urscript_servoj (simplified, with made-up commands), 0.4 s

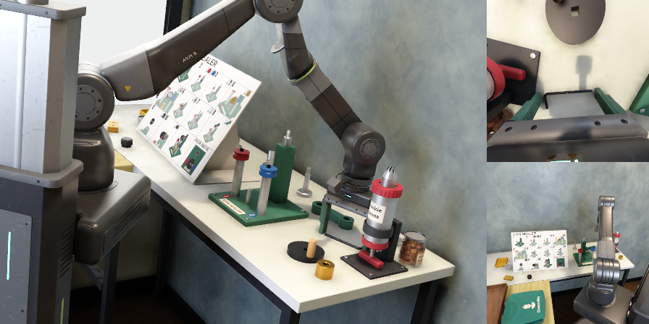R joints 65 63 70 -1 47 -40, 245 -567 12, -1 0 -100, 43 90 -1, 102. Torso joints 494. Base. Camera -1194 -546 642, 93 15 -33, 21 -97 14
servoj([1.1414, 1.0917, 1.2208, -0.0117, 0.8276, -0.6895])
rq_move(18)
set_torso([0.494])
set_base([0.000, 0.000, 0.0000])

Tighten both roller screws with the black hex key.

servoj([1.1418, 1.0935, 1.2191, -0.0095, 0.8285, -0.6915])
rq_move(55)
set_base([0.000, 0.000, 0.0001])
